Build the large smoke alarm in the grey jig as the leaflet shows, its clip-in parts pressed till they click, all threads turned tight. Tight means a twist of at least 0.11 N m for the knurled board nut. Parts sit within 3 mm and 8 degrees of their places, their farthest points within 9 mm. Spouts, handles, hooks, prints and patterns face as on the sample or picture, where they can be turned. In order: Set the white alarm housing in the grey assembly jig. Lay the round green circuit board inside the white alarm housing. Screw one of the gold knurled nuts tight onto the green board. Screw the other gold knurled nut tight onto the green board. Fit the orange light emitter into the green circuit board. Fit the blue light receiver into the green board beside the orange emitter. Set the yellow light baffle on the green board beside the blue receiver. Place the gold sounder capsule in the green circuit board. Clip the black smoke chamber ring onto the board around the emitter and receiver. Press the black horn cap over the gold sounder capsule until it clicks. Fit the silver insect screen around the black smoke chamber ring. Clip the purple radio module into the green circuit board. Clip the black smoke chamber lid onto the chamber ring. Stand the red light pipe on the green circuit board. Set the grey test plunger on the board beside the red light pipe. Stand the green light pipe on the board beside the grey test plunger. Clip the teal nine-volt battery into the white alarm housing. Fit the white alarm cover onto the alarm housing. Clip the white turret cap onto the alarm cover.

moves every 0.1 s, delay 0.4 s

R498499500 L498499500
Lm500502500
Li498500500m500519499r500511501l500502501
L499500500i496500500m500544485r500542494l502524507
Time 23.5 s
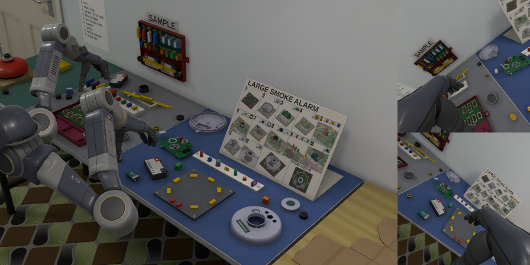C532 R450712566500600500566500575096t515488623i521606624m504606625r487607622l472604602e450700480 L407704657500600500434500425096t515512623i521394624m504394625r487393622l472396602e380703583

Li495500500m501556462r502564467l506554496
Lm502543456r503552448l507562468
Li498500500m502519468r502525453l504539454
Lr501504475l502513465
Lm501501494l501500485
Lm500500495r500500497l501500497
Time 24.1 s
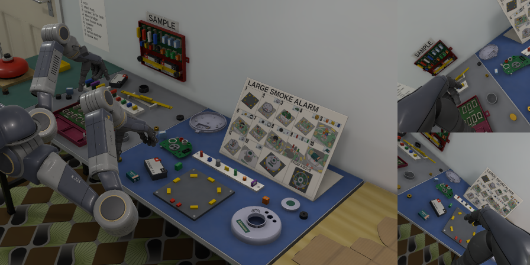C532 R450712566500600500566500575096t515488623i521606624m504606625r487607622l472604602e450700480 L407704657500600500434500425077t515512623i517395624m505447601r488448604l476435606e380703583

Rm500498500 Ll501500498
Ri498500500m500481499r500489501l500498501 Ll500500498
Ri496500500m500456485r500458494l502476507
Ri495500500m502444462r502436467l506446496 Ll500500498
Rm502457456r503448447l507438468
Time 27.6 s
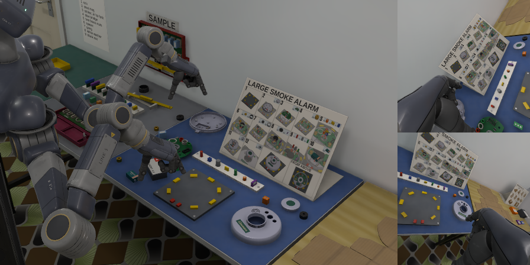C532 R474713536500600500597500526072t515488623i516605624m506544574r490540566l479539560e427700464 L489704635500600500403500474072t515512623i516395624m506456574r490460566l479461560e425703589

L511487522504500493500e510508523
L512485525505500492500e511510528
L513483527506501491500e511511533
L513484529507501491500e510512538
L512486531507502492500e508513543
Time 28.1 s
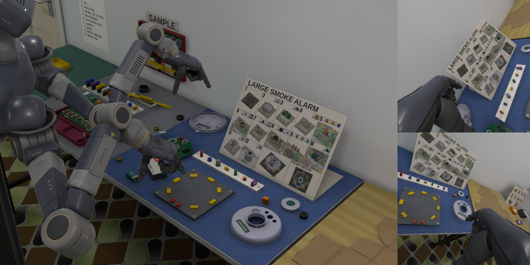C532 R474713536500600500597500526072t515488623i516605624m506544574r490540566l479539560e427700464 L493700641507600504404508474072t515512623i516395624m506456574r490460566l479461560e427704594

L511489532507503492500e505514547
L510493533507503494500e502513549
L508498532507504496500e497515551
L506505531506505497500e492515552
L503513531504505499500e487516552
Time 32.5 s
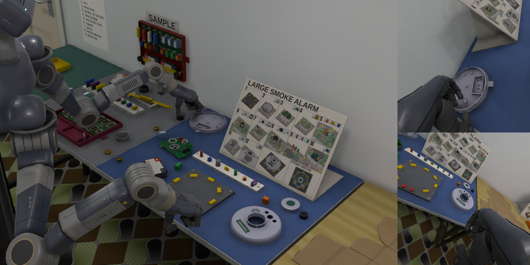C532 R488735504499600500583500555017t517525606i517568608m506544574r490540566l479539560e403719465 L489760696511599500401511496015t517475607i517434608m506456574r490460566l479461560e391740668

Rt501514495i502487494m500500497r500500497l500500498 Lt501497499i501504499m500500499
Rt500501500i500499500m499500500r500499500l500500501 Lt501490497i501508497m500500497r500500498l501500498
Ri499505502r500500501 Lt500499500i500501500m500499500r500501500l501500500
R498498500 Lt500501501i499496501m500500501
Rm500500501 Lr500500501
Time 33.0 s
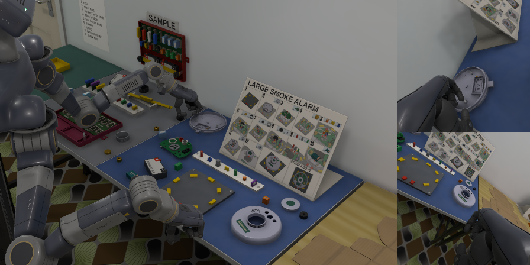C532 R490740502500600500582500557012t517527606i518565607m507544574r490541566l479539559e402721466 L489760696510599500401510496008t517471605i518439606m506457574r490460566l478461559e391740668

Li499497501l500500501
Li500499501
R499499500
hold
L499503500
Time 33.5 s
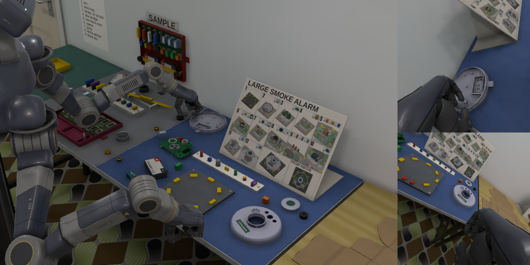C532 R489740502500600500582500557011t517528606i518565607m506543574r490540566l479539560e402721466 L489760696510599500401510496006t518468606i518438607m506456574r490460566l479461559e391740669

L498508501
L498512501
L498513501
L499512500
L499511500
L499508500
hold
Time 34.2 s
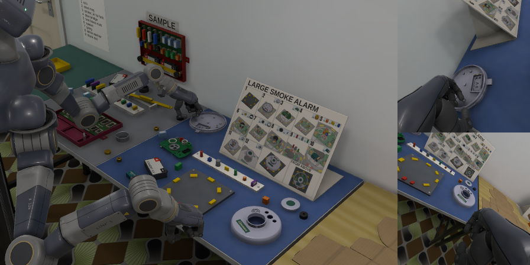C532 R489739502500600500582500557011t517528606i517565608m506543574r490540566l479539560e402721466 L488763696510599500401510496007t518469606i518437608m506456574r490460566l479461560e390741668

L499500500
Lt500496500i500504500
Lt500495500i501505500
Li501505500
Li501505500
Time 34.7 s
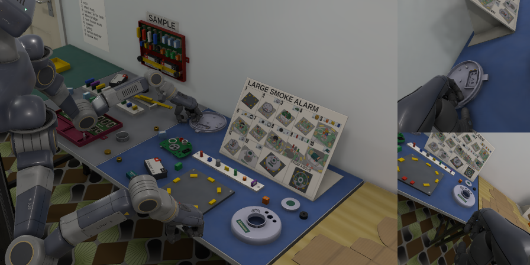C532 R489739502500600500582500557011t517528606i517565608m506543574r490540566l479539560e402721466 L488769696510599500401510496007t518469606i518437608m506456574r490460566l479461560e390742666

Li500505500
Lt500499500i500505500
Lt500498500i500505500
Lt500502500i500501500
Lt500496497i501505496m500500499r500500499l500500499
Lt501489493i502510492m500500497r500500497l500500497
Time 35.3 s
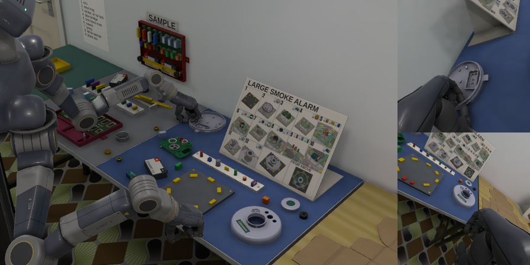C532 R489739502500600500582500557011t517528606i517565608m506543574r490540566l479539560e402721466 L488768696510599500401510496000t518464606i519444608m506457574r490460566l479461560e390742666

Lt502484490i503514490l501500497
L499496500500500498500t502485491m500500497r500500497
L499492500500500495500t502484491i502515490m500500497r500500497l501499497
L499490500501500491500m500500497
L499492500501500489500m500500497r500500497
L499495500500500492500m500500497r500500497l500500498
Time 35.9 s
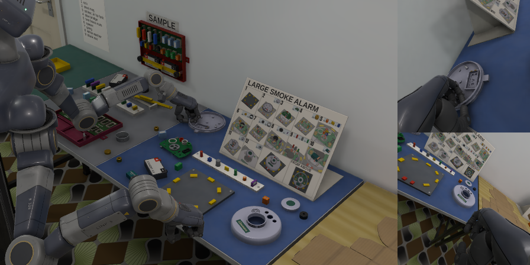C532 R489739502500600500582500557011t517528606i517565608m506543574r490540566l479539560e402721466 L488769696510599500401510496000t518463605i520447607m506457571r490460564l479461557e390742666

hold
Lm500500497r500499497l500500498
hold
L499498500
L498493499m500499498r499499499l500499499
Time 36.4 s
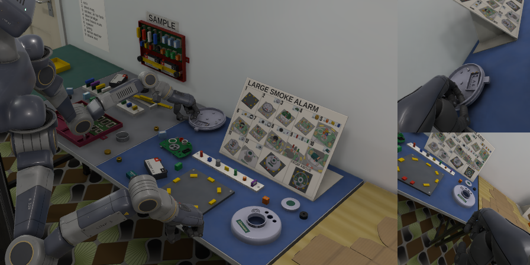C532 R489739502500600500582500557011t517528606i517565608m506543574r490540566l479539560e402721466 L489765696524597501403524496000t517463606i519446608m506456567r490460560l479460554e386745663

L497487497
L493479490
L490474481r500498499l500499499
L489476471500501500500
L489482463500502500500e493506492
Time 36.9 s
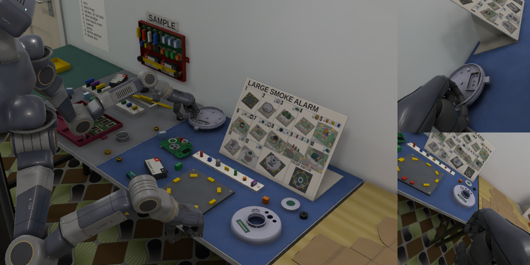C532 R489739502500600500582500557011t517528606i517565608m506543574r490540566l479539560e402721466 L489763696524597501403524496000t517463606i519446608m506456563r490459557l478460552e386745663

L490490458500503500500
L492495457500503500500
L493498455499503500500
L494499456499503500500
L494499456500503500500
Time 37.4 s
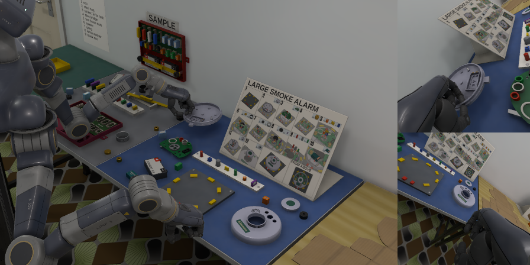C532 R489739502500600500582500557011t517528606i517565608m506543574r490540566l479539560e402721466 L484752681524597501403524497000t517463606i519446608m506455563r490457556l478458550e384747660

L495499456499503501500
L495500456499503501500
L496500457499503501500
L496499456499503501500
L496499456498503501500
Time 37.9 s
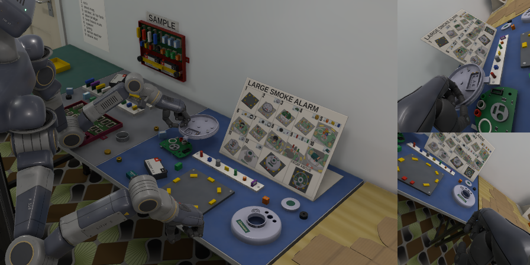C532 R489739502500600500582500557011t517528606i517565608m506543574r490540566l479539560e402721466 L480752657524597499403524503000t517463606i519446608m506455563r490457556l478458550e380751651

L497500456498503501500
L498499456498504501500
L498499457498504501500
L498499457499503501500e513497502
L497499456499503501500
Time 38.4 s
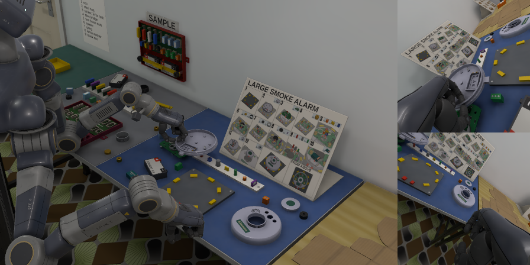C532 R489739502500600500582500557011t517528606i517565608m506543574r490540566l479539560e402721466 L479752632521598496403522507000t517463606i519446608m506455563r490457556l478458550e380753646

L497500456498503502500
L497501457498504502500
L498505458499504501500
L498513465499503501500
L498519473
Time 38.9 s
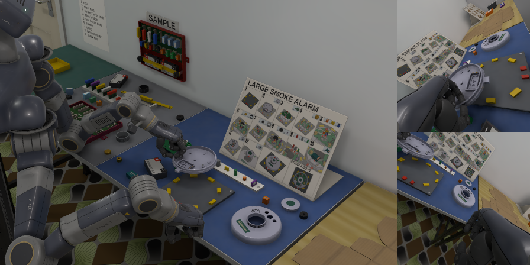C532 R489740502500600500582500557011t517528606i517565608m506543574r490540566l479539560e402721466 L478752608518598492403519513000t517463606i519446608m506455563r490457556l478458550e385752645

L498519485499501500500
L498515496
L499508502
L499502502
hold
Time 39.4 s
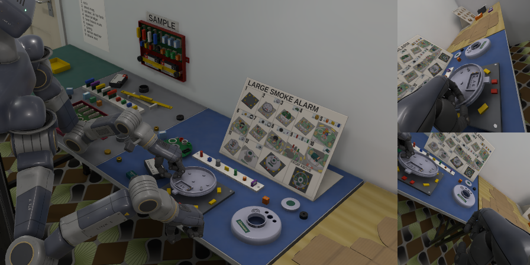C532 R489740502500600500582500557011t517528606i517565608m506543574r490540566l479539560e402721466 L477758588515598490403517518000t517463606i519446608m506455563r490457556l478458550e391750642

Lt504485491
L499499500
L499502500501499500500
L499505500503499500500
L499506499502499500500
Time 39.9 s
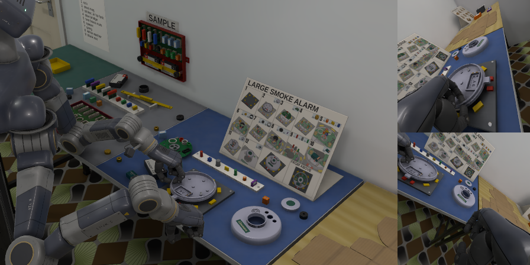C532 R489739502500600500582500557011t517528606i517565608m506543574r490540566l479539560e402721466 L477762588515598489403517518000t517463606i519446608m506455563r490457556l478458550e388751642

L499506500
L498506500
L498505501
hold
hold
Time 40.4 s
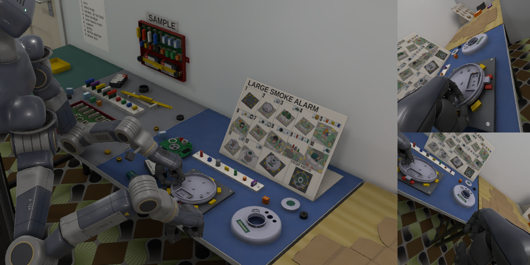C532 R489739502500600500582500557011t517528606i517565608m506543574r490540566l479539560e402721466 L477764588515599492403516517000t517463606i519447608m506455563r490457556l478458550e389751641

hold
L498500501
Lt503488494i503512492
L498499501t501496498i501504497
Lt500501500i500499500
Lt500503500i500498500
